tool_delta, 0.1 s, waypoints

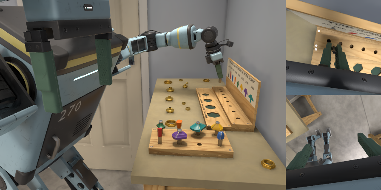R -89 94 305, 0 100 -1, -38 0 -92, 110. L 373 291 1075, 30 95 -3, -11 0 -99, 11. Base. Camera 396, -1 33 94, 100 4 0

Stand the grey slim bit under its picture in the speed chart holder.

R500499500501499500500 L496485527500500501489 B500500500
